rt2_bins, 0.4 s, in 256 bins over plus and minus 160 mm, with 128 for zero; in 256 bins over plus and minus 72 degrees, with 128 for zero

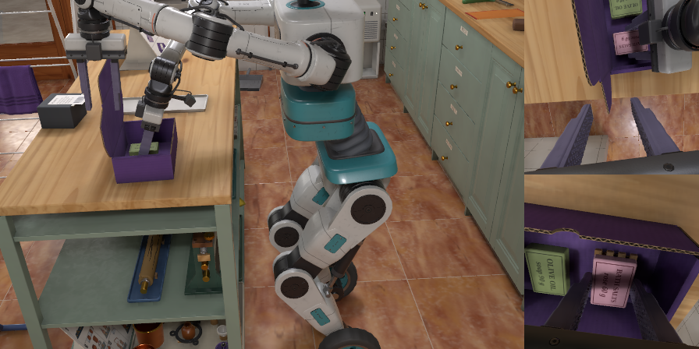R 531 116 35, 35 1 -94, -2 100 0, 55. L 583 216 238, 7 0 -100, -100 -3 -7, 56. Base. Camera 254 1517 762, -3 -87 -50, -100 6 -4

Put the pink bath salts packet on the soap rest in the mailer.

0 126 128 149 128 128 128 125 129 126 128 128 128 127 144 128 128 128
